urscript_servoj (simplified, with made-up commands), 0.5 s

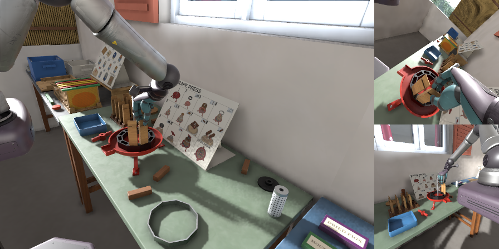R joints 45 51 35 91 13 63 -121, 493 -48 196, 0 8 -100, -11 99 8, 16, tips 15 31 124, 23 62 125, 6 63 126, -10 40 63, -22 39 56. Torso joints 740. Base. Camera 160 -727 569, 56 69 -46, 79 -61 5
servoj([0.7851, 0.8829, 0.6136, 1.5811, 0.2203, 1.0990, -2.1093])
rq_move(211)
set_thumb([0.015, 0.031, 0.124])
set_index([0.023, 0.062, 0.125])
set_middle([0.006, 0.063, 0.126])
set_ring([-0.010, 0.040, 0.063])
set_little([-0.022, 0.039, 0.056])
set_torso([0.740])
set_base([0.000, 0.000, 0.0000])

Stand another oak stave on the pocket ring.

servoj([0.7917, 0.6834, 0.6902, 1.5465, 0.2890, 1.2698, -1.9807])
set_middle([0.006, 0.062, 0.126])
set_ring([-0.010, 0.040, 0.066])
set_little([-0.022, 0.039, 0.059])
